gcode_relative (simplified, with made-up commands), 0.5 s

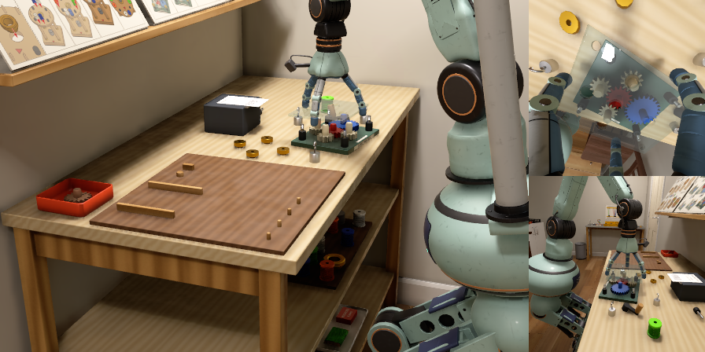R 317 -233 78, 0 1 -100, -14 -99 -1, 142, tips 0 -77 148, 76 41 143, -74 40 145. Base. Camera -100 1387 554, 32 -88 -36, -94 -33 -1

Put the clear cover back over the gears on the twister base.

G91 G1 X-11.6 Y-9.5 Z-9.7 A0.0 B0.0 C-2.9 S134.5
M100 (index) -1.1 1.0 -0.1
